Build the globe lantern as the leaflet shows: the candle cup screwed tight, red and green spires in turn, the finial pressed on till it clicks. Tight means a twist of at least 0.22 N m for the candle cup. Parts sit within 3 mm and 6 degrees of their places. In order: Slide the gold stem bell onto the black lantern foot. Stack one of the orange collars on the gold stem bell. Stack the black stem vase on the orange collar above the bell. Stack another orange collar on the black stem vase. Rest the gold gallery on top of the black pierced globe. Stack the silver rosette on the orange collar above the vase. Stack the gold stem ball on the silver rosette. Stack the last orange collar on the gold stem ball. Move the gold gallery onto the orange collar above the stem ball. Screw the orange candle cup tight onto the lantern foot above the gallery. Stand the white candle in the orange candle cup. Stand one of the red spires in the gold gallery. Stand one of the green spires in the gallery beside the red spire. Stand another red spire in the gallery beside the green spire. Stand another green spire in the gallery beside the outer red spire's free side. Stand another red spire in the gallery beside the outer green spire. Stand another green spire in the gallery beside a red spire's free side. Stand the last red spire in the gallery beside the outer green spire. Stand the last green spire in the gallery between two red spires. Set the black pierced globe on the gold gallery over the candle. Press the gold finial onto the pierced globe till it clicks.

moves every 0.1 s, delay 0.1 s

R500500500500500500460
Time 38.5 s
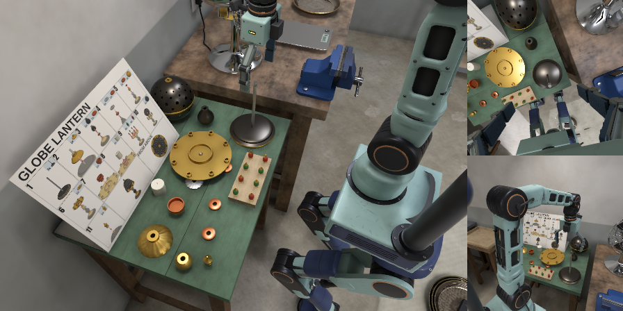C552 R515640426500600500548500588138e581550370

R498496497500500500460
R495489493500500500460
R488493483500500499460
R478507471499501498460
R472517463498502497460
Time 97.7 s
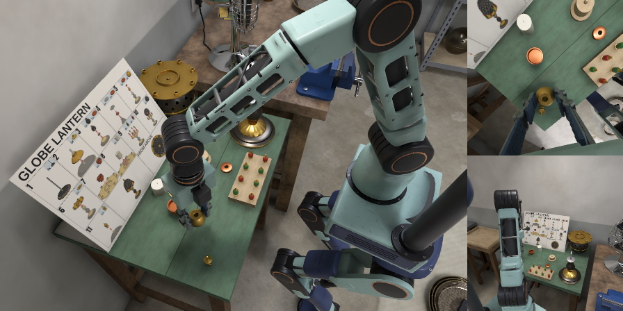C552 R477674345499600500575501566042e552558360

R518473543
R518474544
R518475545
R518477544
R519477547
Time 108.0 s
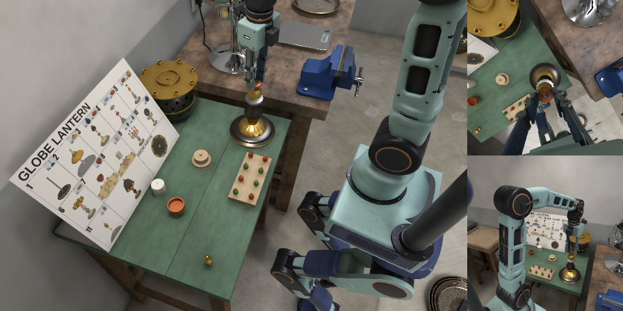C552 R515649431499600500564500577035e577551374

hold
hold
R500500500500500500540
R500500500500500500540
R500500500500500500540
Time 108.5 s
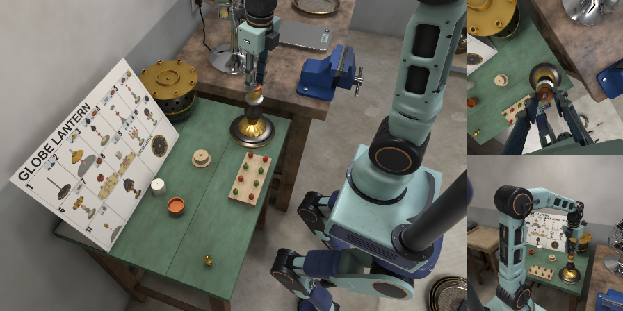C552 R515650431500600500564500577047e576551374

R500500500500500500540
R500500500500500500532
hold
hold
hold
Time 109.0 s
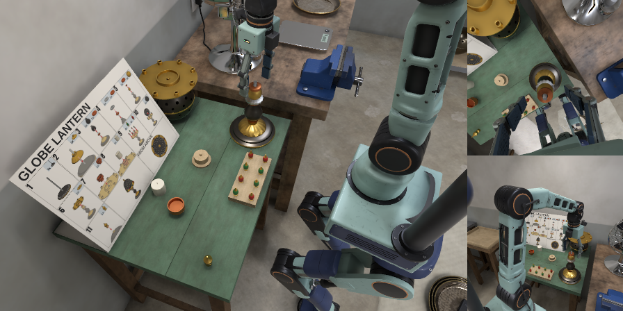C552 R515650431499600500564500577092e576551374

R499500501
R492497506
R484494511
R472494517501500501500
R462494521501500502500
R456498520502500502500
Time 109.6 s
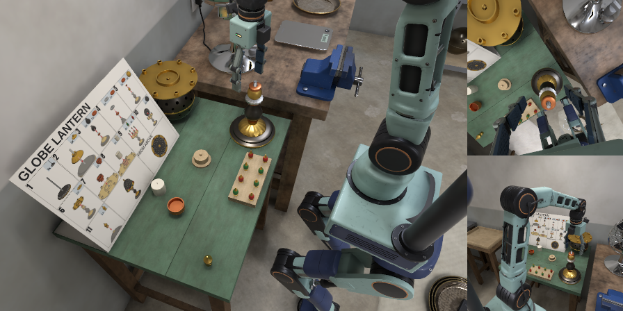C552 R506647437499600501564500577092e567554380

R452502517503500503500
R449504515504500504500
R450505514504500505500
R449505514504500505500
R448505514503500505500
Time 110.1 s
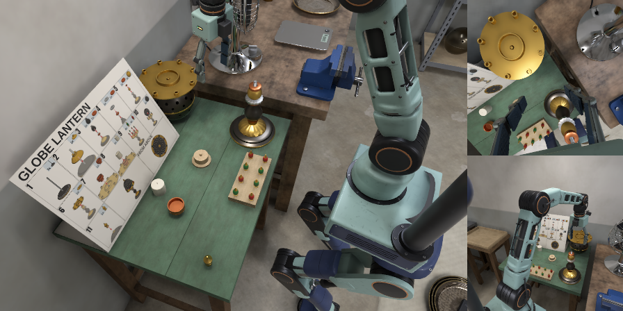C552 R476649447493599507564499577092e549563388

R451505513503500504500
R453505513504500504500
R458504511503500504500
R465504509502500503500
R476502507
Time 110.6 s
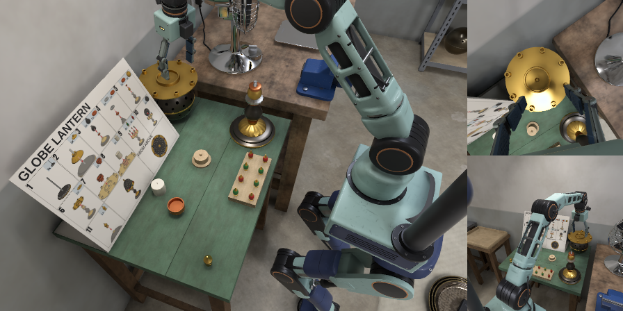C552 R454651453488599511564499577092e533578396

R484501504
R492500502
hold
hold
hold
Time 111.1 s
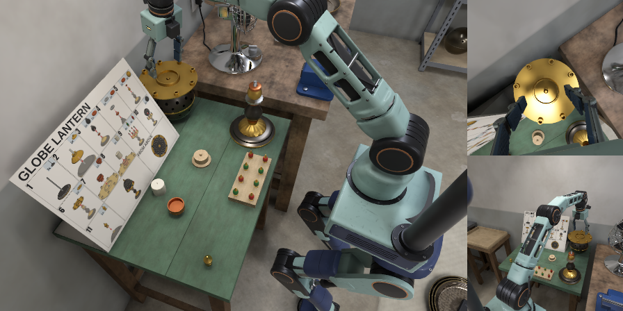C552 R448652455487598512564499577092e530582397

R500506501
R501512501
R501517500
R500517500500500501500
R499514499
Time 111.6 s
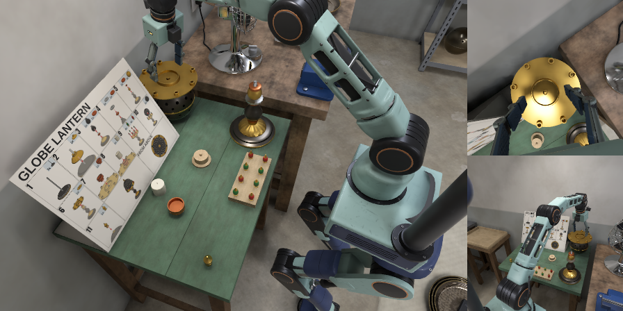C552 R448657455487598512564499577092e530582397

R500509500
R500504500
hold
hold
R500500500500500500475
hold
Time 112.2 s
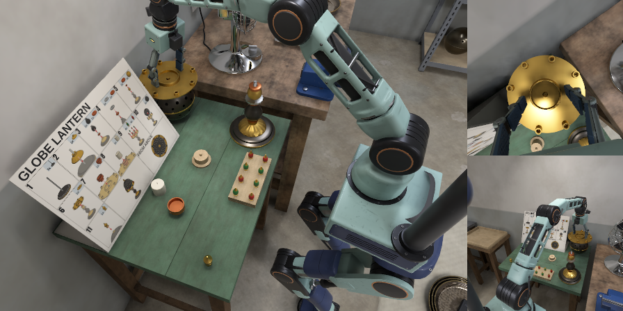C552 R448661455486598512564500577092e530582397

hold
hold
hold
hold
R500503500
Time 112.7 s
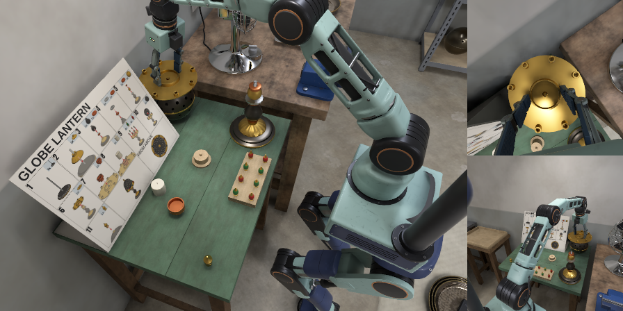C552 R448660455486598512564500577073e530582397

Re495501493
R500503500500500500494e491502488
Re490504487
Re490505488
R499504500e490505488
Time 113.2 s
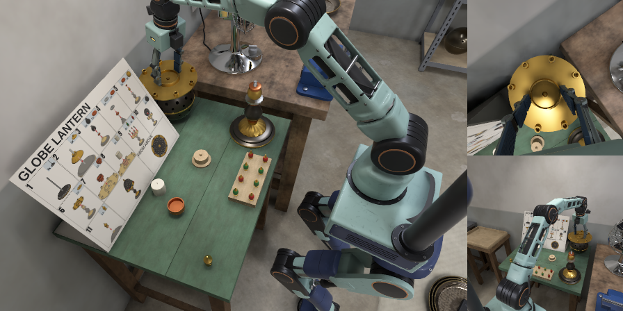C552 R448659455485598511564501577071e527583392

R499505500e490505489
R498499499
R499490499
R508478497
R521469493
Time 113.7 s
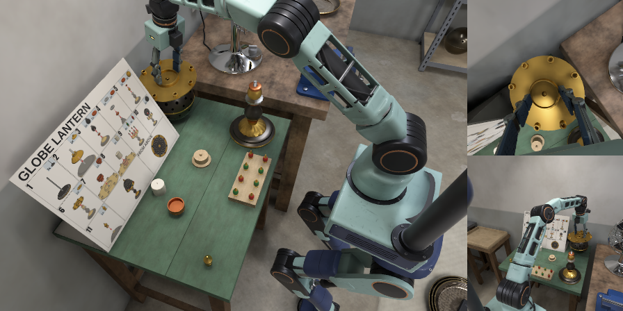C552 R449655455486598512564500577067e526582389

R495510501
R483525505
hold
hold
hold
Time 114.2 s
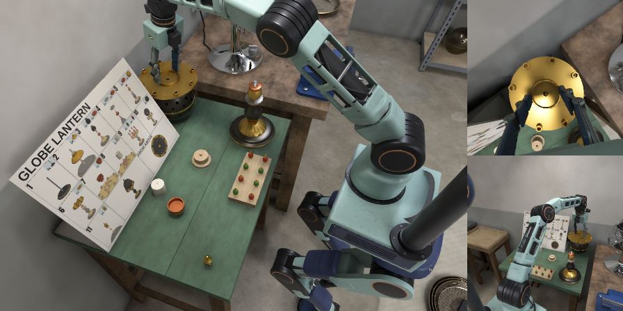C552 R449657455486598512564500577067e525583389

hold
R500500500500500500525
R500500500
hold
hold
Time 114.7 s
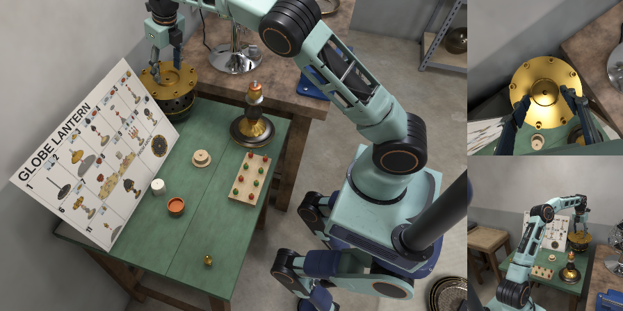C552 R448657455486598512564500577087e525583389

hold
R498503501499500499500
R496507503498500498500
R496510503
R499509501499500498500
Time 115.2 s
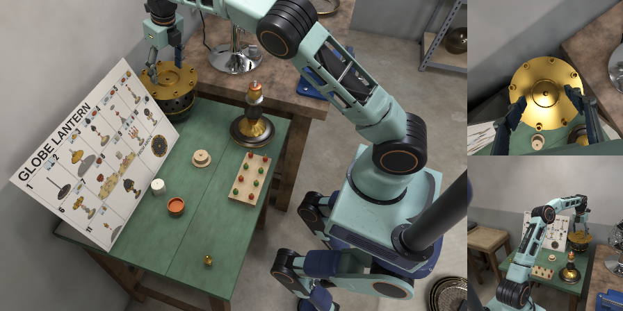C552 R447660456488599510564500577092e523587392

R500505499
hold
hold
R500500500500500500472
hold
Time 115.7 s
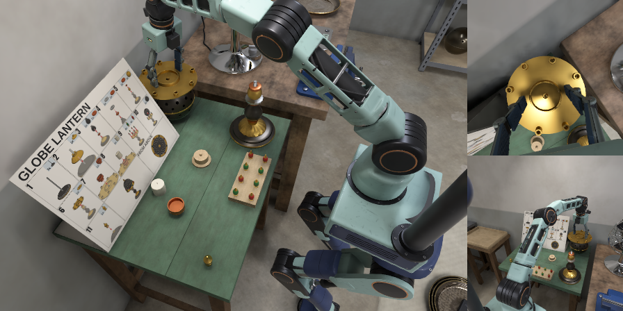C552 R447661456489599509564500577089e522588393

hold
hold
hold
hold
hold
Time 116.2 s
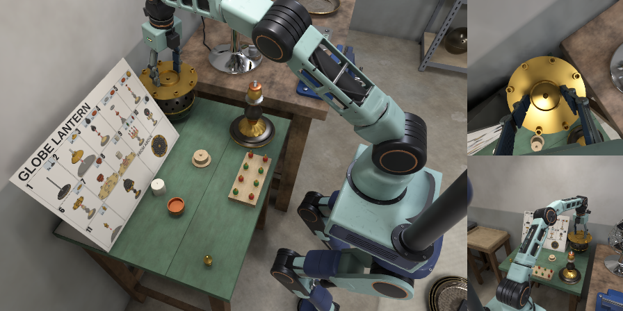C552 R447661456489599510564499577076e522588393

R500494500
R501485500
R509473497
R520467493
R532468488
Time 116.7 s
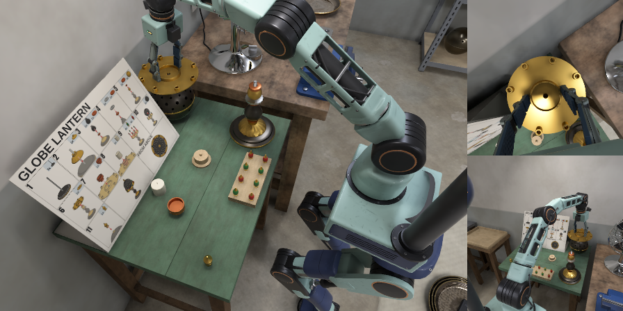C552 R451652454489599510564500577076e526582390

R541474485
R546477484
R546479484
R547484484
R549487483
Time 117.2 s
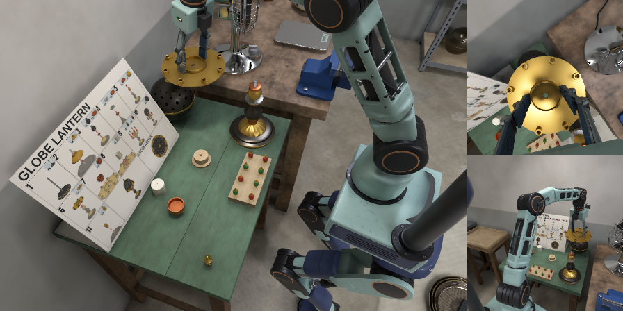C552 R478640444488599510564500577076e547562378

R549491482
R549494482
R548497483
R548500484
R543502486
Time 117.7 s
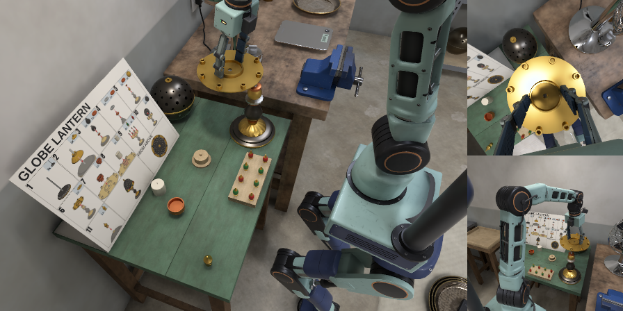C552 R505639435488599510564500577076e574551370

R536502488499499499500
R525501491
R516500494
R508499497
hold
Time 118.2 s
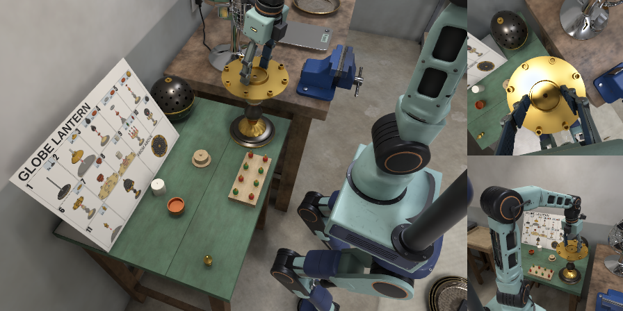C552 R515640431489599509563500578076e587549368

hold
hold
R499503500
R499507500
R499509500
